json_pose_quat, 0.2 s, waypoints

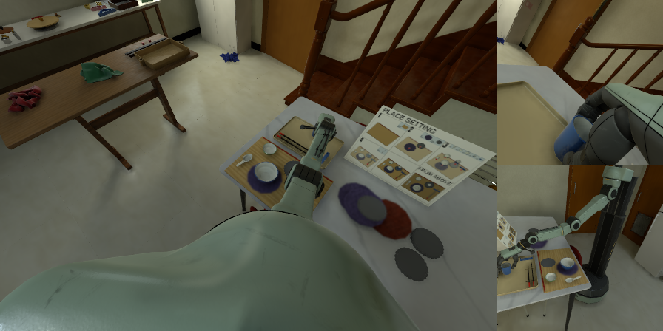R 913 -134 55, 30 -5 -95, 94 -15 31, 52, tips 20 19 149, 31 91 150, 8 91 150, -14 49 79. Base. Camera 96 21 810, 51 17 -84, 31 -95 0
{"arm": {"position": [0.913, -0.134, 0.055], "rotation": [0.117, 0.751, 0.641, 0.101], "gripper": 0.052, "thumb": [0.020, 0.019, 0.149], "index": [0.031, 0.091, 0.150], "middle": [0.008, 0.091, 0.150], "ring": [-0.014, 0.049, 0.079]}, "base": [0.000, 0.000, 0.000]}

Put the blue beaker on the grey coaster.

{"arm": {"position": [0.913, -0.134, 0.054], "gripper": 0.034, "thumb": [0.023, 0.059, 0.138], "index": [0.029, 0.073, 0.146], "middle": [0.007, 0.073, 0.144], "ring": [-0.014, 0.049, 0.075]}}
